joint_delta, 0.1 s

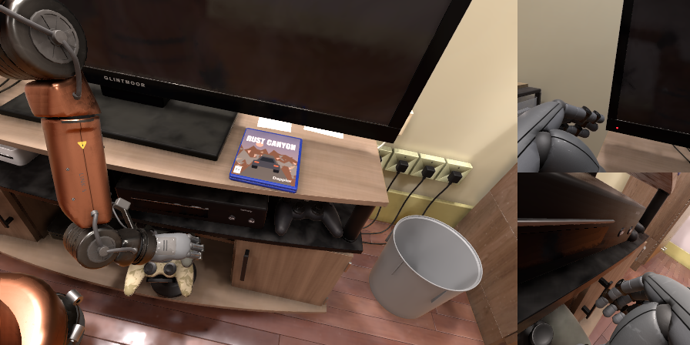R joints 65 111 -32 73 20 -61 61, 52 -523 341, 31 -25 -92, -37 -92 13, 43, tips 13 12 104, 18 67 105, 3 67 105, -10 68 102. L joints 36 69 3 110 -76 -62 46, 450 112 684, 13 -89 -44, -97 -1 -26, 81, tips 13 10 103, 18 -89 104, 3 -89 105, -11 -90 102. Torso joints 8. Camera -318 -450 934, 61 -40 -68, -44 -89 12

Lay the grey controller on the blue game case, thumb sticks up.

R531523518414499540448500t500500500i500500500m500500500r500500500
